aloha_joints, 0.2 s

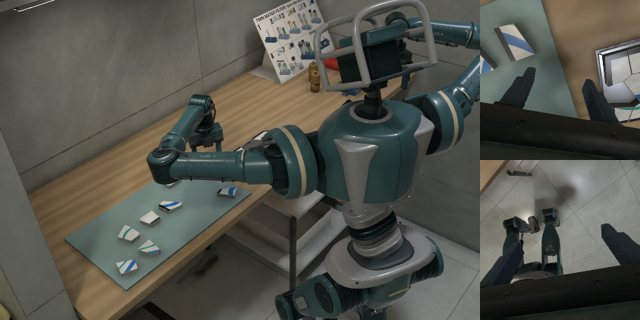R joints 147 65 -114 129 -55 99 -119, 293 -253 265, 0 0 -100, 0 -100 0, 110. L joints 76 57 -77 98 -97 92 36, 473 300 59, 0 0 -100, -7 -100 0, 67. Torso joints 363. Base. Camera -832 646 1033, 76 -27 -59, -37 -93 -6
[1.333, 0.995, -1.352, 1.710, -1.693, 1.605, 0.633, 0.61, 2.568, 1.142, -1.993, 2.248, -0.956, 1.721, -2.074, 1.00, 0.363, 0.000, 0.000, 0.000]

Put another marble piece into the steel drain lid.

[1.326, 1.084, -1.348, 1.657, -1.681, 1.586, 0.153, 0.61, 2.568, 1.141, -1.993, 2.248, -0.956, 1.722, -2.074, 1.00, 0.363, 0.000, 0.000, 0.000]
